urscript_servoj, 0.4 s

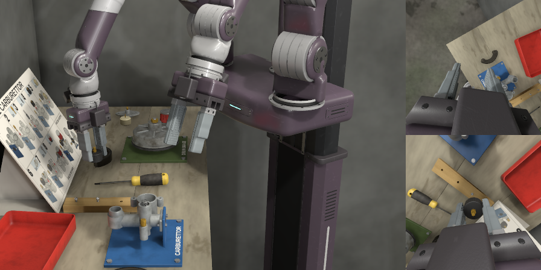R joints -13 37 22 88 11 35 -105, 468 -71 983, -4 10 -99, 95 32 -1, 35. L joints 20 -3 29 108 0 22 0, 442 324 1153, 39 14 -91, 34 -94 0, 49. Torso joints 809. Base. Camera 935 1192 1583, -48 -79 -39, -85 52 0
servoj([-0.2232, 0.6440, 0.3758, 1.5381, 0.1894, 0.6117, -1.8315]) # right
rq_move(161) # right
servoj([0.3423, -0.0587, 0.5072, 1.8852, 0.0073, 0.3763, -0.0058]) # left
rq_move(122) # left
set_torso([0.809])
set_base([0.000, 0.000, 0.0000])

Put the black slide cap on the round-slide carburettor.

servoj([-0.4503, 0.7233, 0.3409, 1.4326, 0.1965, 0.6645, -1.7740]) # right
rq_move(188) # right
servoj([0.3429, -0.0583, 0.5072, 1.8849, 0.0108, 0.3763, -0.0095]) # left
set_base([0.000, 0.000, 0.0001])
